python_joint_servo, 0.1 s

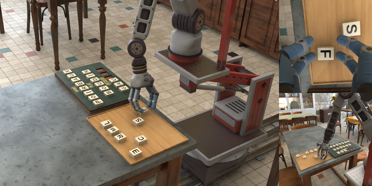R joints -21 32 127 56 22 -30, 694 244 44, 1 34 -94, 100 -2 1, 42, tips 18 -29 146, 18 29 147, -18 29 146, -18 -30 146. Torso joints 388. Base. Camera 1491 1342 936, -49 -70 -52, -83 55 4
arm.servo_j([-0.375, 0.558, 2.215, 0.979, 0.388, -0.528])
arm.gripper.move(0.042)
arm.move_thumb(0.018, -0.029, 0.146)
arm.move_index(0.018, 0.029, 0.147)
arm.move_middle(-0.018, 0.029, 0.146)
arm.move_ring(-0.018, -0.030, 0.146)
torso.move(0.388)
base.move(0.000, 0.000, 0.000)

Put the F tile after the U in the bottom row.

arm.servo_j([-0.376, 0.584, 2.216, 1.036, 0.373, -0.589])
arm.move_thumb(0.018, -0.029, 0.147)
arm.move_middle(-0.018, 0.028, 0.146)
arm.move_ring(-0.018, -0.029, 0.146)
